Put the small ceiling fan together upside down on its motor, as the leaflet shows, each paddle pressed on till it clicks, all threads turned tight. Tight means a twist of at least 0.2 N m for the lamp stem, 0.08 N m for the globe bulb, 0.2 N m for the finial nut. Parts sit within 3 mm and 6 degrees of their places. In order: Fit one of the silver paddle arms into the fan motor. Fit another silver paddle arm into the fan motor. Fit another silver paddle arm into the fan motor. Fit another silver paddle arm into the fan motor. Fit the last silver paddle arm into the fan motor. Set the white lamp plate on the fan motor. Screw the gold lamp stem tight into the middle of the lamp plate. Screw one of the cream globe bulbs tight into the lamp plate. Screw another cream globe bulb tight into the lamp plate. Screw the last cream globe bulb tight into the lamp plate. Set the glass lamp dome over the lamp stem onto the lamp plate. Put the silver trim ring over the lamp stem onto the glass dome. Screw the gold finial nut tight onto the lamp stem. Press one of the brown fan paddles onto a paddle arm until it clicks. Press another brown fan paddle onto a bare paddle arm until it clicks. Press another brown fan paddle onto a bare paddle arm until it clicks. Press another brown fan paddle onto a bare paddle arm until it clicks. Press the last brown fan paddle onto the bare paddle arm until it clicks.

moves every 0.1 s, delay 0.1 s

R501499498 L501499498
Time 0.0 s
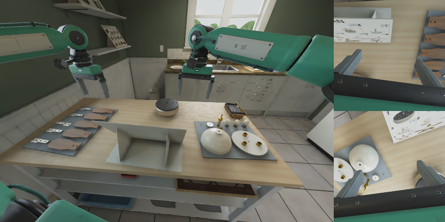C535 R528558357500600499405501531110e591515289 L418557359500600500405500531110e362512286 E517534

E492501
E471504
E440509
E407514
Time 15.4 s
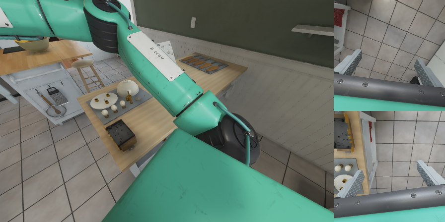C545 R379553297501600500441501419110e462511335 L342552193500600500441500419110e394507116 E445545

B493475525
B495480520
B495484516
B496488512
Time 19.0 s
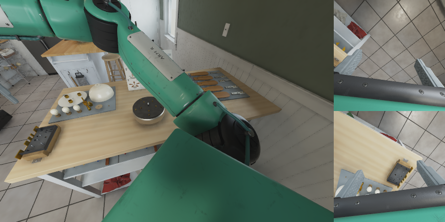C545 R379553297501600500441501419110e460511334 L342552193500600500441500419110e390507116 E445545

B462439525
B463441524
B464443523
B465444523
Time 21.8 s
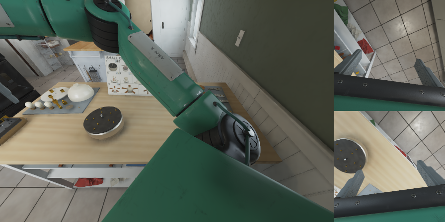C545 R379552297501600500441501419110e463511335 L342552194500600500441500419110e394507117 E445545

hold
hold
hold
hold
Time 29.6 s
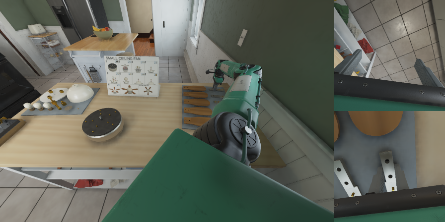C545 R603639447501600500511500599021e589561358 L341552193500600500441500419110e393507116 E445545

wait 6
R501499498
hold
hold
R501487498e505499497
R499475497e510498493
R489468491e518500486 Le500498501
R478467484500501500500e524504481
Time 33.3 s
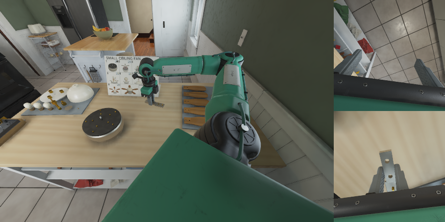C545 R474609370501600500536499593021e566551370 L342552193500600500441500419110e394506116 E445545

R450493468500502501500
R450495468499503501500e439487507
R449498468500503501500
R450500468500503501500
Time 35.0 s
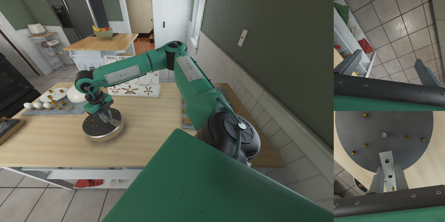C545 R423610340500600500545500589021e509543374 L342552193500600500441500419110e394507116 E445545

hold
hold
R503506499
R504513498
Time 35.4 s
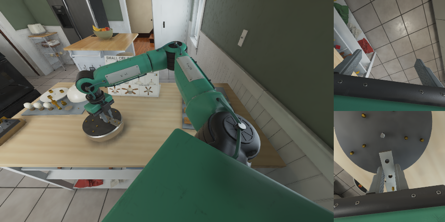C545 R423610341500600500545500589021e509543374 L342552193500600500441500419110e394507116 E445545

R504515498
R503513499
R502511499
R501509499
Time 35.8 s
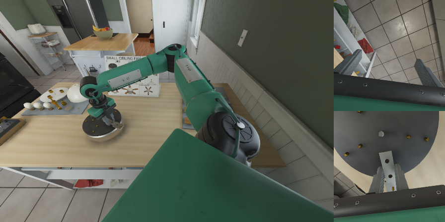C545 R424616340500600500545500589021e509546375 L342552193500600500441500419110e394507116 E445545

R501505500
hold
hold
hold
R501500500500500501517
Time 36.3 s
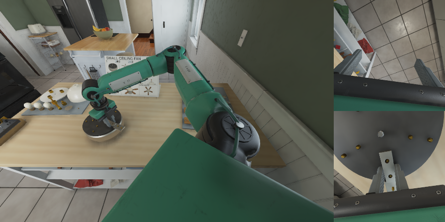C545 R424619340500600500545500589021e509547375 L342552193500600500441500419110e394507116 E445545

hold
hold
R502500501500500500500
R502493501
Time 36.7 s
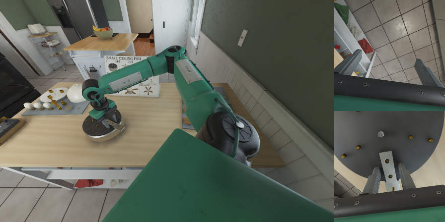C545 R424619340500600500545500589038e509547375 L342552193500600500441500419110e394507116 E445545

R501482500
R506472501
R517467505500499500500
R532472511500498500500
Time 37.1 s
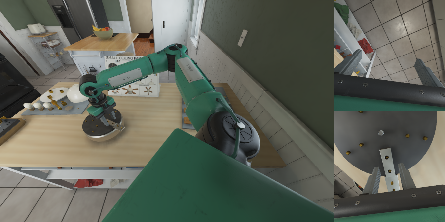C545 R425612340500600500545500589038e511544375 L342552193500600500441500419110e394507116 E445545

R548488517500497500500e550498506
R557500520500497500500e558505504
R559504521500497500500e563510501
R559506521500497499500e564512497
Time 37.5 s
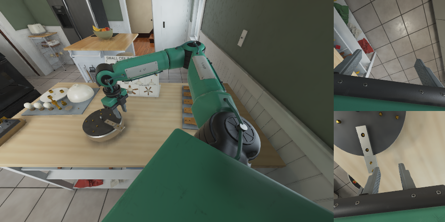C545 R444606346499600500542500591038e532543377 L342552193500600500441500419110e394507116 E445545

R558507520500497499500e563513492
R558507520500497499500
R558506520500497499500
R558507520500497500500
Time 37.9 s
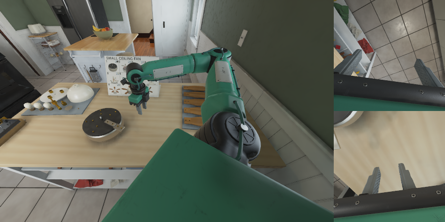C545 R469609355500600500537500593038e561550373 L342552193500600500441500419110e394507116 E445545

R557507520500497500500
R557507520500497499500
R558507521500497499500
R558507520500497499500e546518462
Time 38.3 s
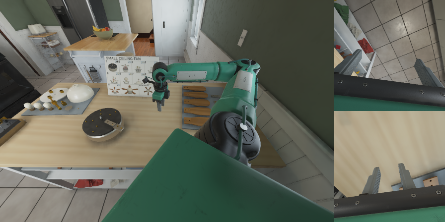C545 R497612365500600500532501595038e593559355 L341552193500600500441500419110e394507116 E445545

R557506520500497499500e542518461
R557506520500497500500e538516459
R557507520501497500500e533514459
R559507520501497499500e527513461
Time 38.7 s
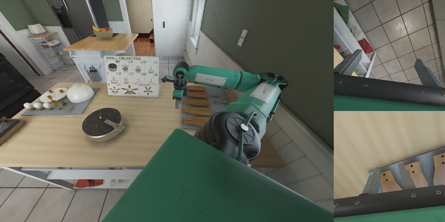C545 R522615374499600499528501596038e610567336 L341552193500600500441500419110e393506117 E445545

R558506520500497499500e523509464
R558506520500497499500e520507466
R557507519500497499500e516505470
R558507520501497500500e513502473
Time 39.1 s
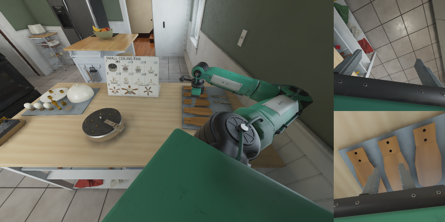C545 R548619382500600499523501597038e619570321 L341552193500600500441500419110e393506117 E445545

R558506520501497500500e511501476
R557506519500497499500e507502483
R557506520500498499500e505501487
R557507521501497500500e504499490
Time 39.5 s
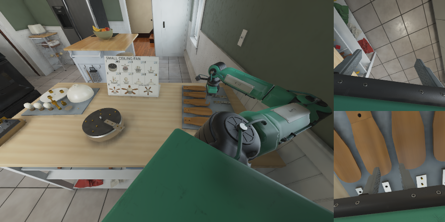C545 R570621390500600499519501598038e622571313 L341551193500600500441500419110e393506117 E445545

R556507520501497500500e503498493
R555506519501497499500e501499498
R551505517500497499500e499499503
R543504515e499498503
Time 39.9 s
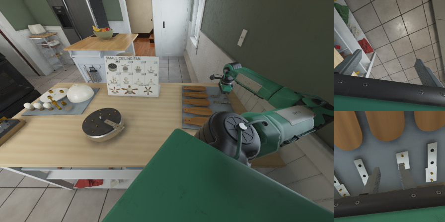C545 R595624398500600499515501599038e623571310 L341551193500600500441500419110e393506117 E445545

R532503512501499499500e498500506
R519502507501499499500e499499503
R507500503
R501499500
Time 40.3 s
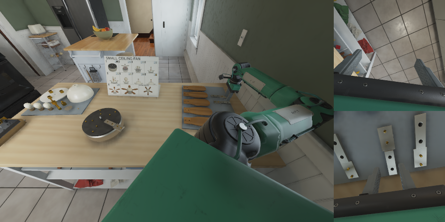C545 R609626403500600499513501599038e623570311 L341551193500600500441500419110e393506117 E445545

hold
hold
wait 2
R500499498
hold
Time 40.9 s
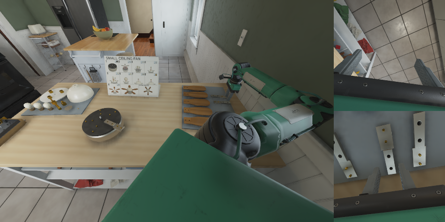C545 R610626403501600500512500599038e623570312 L341551193500600500441500419110e393506117 E445545

hold
hold
R500507499
R500515499
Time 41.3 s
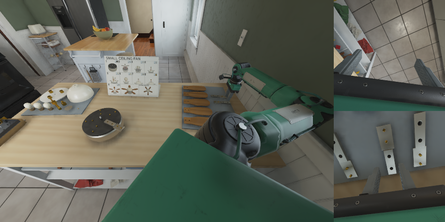C545 R610627403501600500512500599038e623570311 L341551193500600500441500419110e393506117 E445545

R500519500
R500521500e498509501
R500518500
R500513499
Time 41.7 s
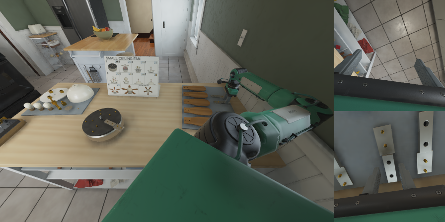C545 R609636403501600499512500599038e622572312 L341552193500600500441500419110e393506117 E445545

R500506499
hold
hold
R501498499500499501462
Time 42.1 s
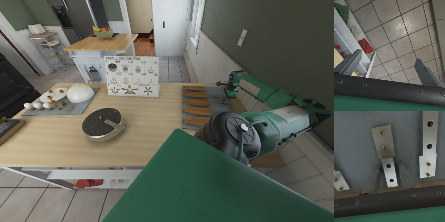C545 R609639404501600500512500599038e622573312 L341552193500600500441500419110e393506117 E445545

hold
hold
R500499499
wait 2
R500487499
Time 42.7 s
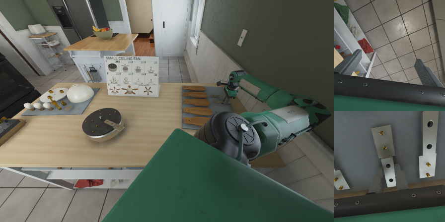C545 R609639404500600499512501599021e622573312 L341552193500600500441500419110e393506117 E445545

R498474498
R487468494e502494498
R472468490500499500500e502496496
R456476487500498500500e501498498
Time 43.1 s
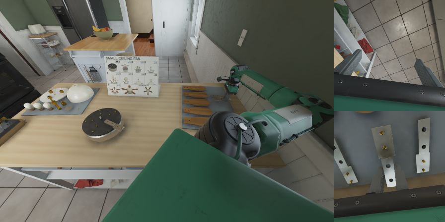C545 R605628402500600500512500599021e622571311 L341552193500600500441500419110e393506117 E445545

R445485484500498500500e499499503
R441490483500498500500e497499508
R441491482500498500500e496500510
R440492481499498501500e494499515
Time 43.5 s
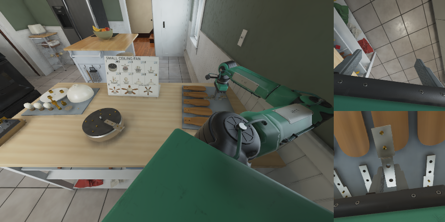C545 R581622396501600500508500600021e623570312 L341552193500600500441500419110e393506117 E445545

R439491481499498501500e492499519
R440491482500497501500e489496524
R439491483500497501500e487496527
R440491482e483497531
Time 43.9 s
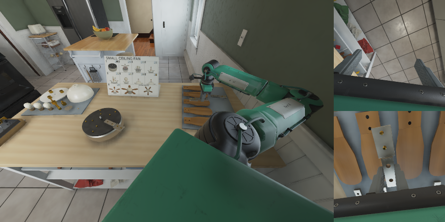C545 R555618389501600500505500600021e619569320 L341551193500600500441500419110e393506117 E445545

R440490482500498501500e480494534
R440491482500497500500e476491538
R440491482500497500500e472488540
R441491482499498501500e466486541
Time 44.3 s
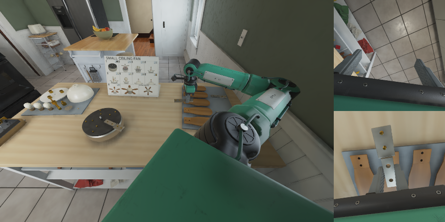C545 R528614382501600500501500600021e611566335 L341552193500600500441500419110e393506117 E445545

R440490482499498501500e463485541
R441491482500498501500e457486540
R441491482500497501500
R441490482
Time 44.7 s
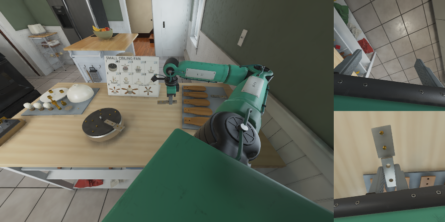C545 R502611374501600500498500600021e595560353 L341552193500600500441500419110e394506117 E445545

R440490482500498500500
R441491482500497500500
R441490482500497501500e440481524
R441490482500498501500
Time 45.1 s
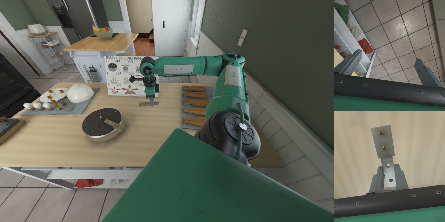C545 R475607367501600499494501600021e571553369 L342552193500600500441500419110e394506117 E445545

R442490482500498501500
R442491482500498501500
R441490483500498501500
R441491483500497501500
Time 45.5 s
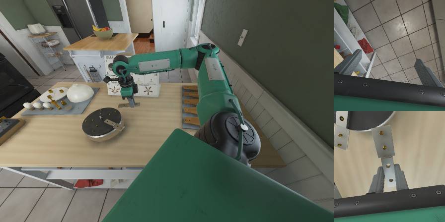C545 R449603360501600500491501600021e544545376 L342551193500600500441500419110e394506116 E445545

R442492482e438490497
R442495482500498501500e436491492
R442498483501497500500e437494488
R441499483501497500500
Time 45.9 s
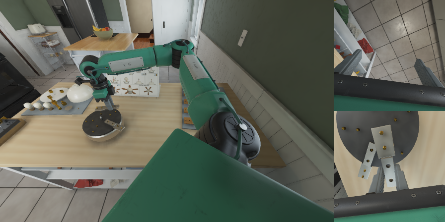C545 R422601353501600499488501599021e516541375 L342552193500600500441500419110e394506116 E445545

R442500483500498501500
R448506485500498501500
R457512488
R472518493500499502500
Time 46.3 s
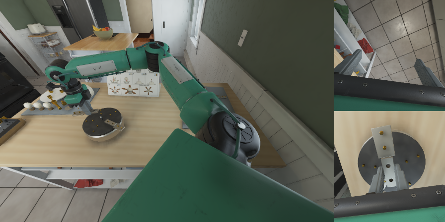C545 R398603346502600500484501599021e490541368 L342552193500600500441500419110e395507116 E445545

R486520497
R497513500
R501504502
hold
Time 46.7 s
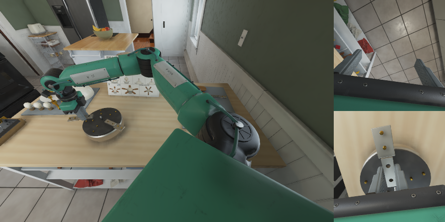C545 R391610344500600499484501599021e482546364 L342552193500600500441500419110e395507116 E445545

hold
hold
hold
R502499501
R502499502
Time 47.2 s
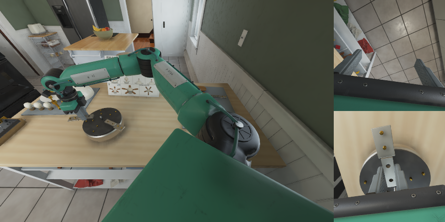C545 R391610344500600500484500599021e482546365 L342552193500600500441500419110e395507116 E445545

hold
hold
hold
R502506501500499500500
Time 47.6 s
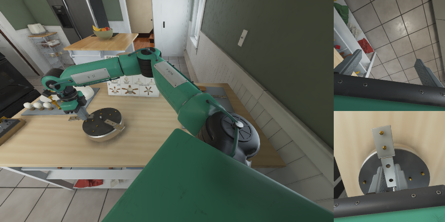C545 R392610345500600500484500599021e483546365 L342552193500600500441500419110e395507116 E445545

R502513501
R501515501
R501512500499500500500
R502510500
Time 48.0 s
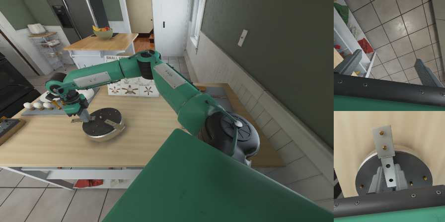C545 R391616345501600499483501599021e482548365 L342552193500600500441500419110e395507116 E445545

R502508500
R501504500
hold
hold
R502500500
